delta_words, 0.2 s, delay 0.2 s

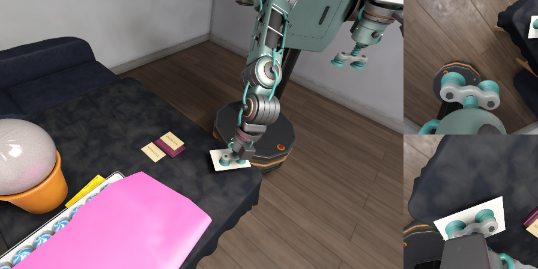R 131 504 372, -19 98 -10, -96 -21 -19, 0. L 382 241 492, 0 100 0, -99 0 13, 40. Camera 544, 7 73 68, 100 -9 0

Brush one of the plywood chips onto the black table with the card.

R left 44 up 14 away 12 tipnear 7 ccw 14 tipright 6 L right 0
